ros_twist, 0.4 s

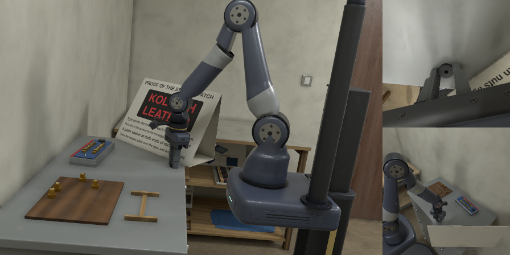R 371 -94 963, 1 0 -100, 40 -92 0, 25. Base. Camera 377 1059 1379, -5 -97 -23, -99 2 11

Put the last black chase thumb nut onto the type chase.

twist: {linear: {x: -0.002, y: 0.002, z: 0.046}, angular: {x: 0.00, y: 0.00, z: 0.00}}
gripper: {position: 0.015}
cmd_vel: {linear: {x: 0.000, y: 0.000}, angular: {z: 0.000}}
